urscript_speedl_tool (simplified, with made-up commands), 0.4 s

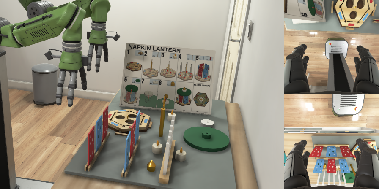R -204 436 1056, 0 100 0, 15 0 99, 126, tips 18 -74 147, 18 74 147, -18 74 147, -18 -74 147. L -162 436 1410, 0 100 0, -15 0 -99, 126, tips 18 74 147, 18 -74 147, -18 -74 147, -18 74 147. Base. Camera 657, 3 37 93, 100 -7 0

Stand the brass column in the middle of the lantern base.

right: speedl(in_tool([-0.017, -0.013, 0.006, 0.00, 0.00, 0.00]), a=5)
right: rq_move(27)
right: set_thumb([0.000, 0.030, 0.000])
right: set_index([0.000, -0.027, 0.000])
right: set_middle([0.000, -0.027, 0.000])
right: set_ring([0.000, 0.027, 0.000])
left: speedl(in_tool([-0.004, -0.010, -0.001, 0.00, 0.00, -0.02]), a=5)
left: rq_move(0)
left: set_thumb([0.000, 0.000, 0.000])
left: set_index([0.000, 0.000, 0.000])
left: set_middle([0.000, 0.000, 0.000])
left: set_ring([0.000, 0.000, 0.000])
set_base([0.000, 0.000, 0.000])
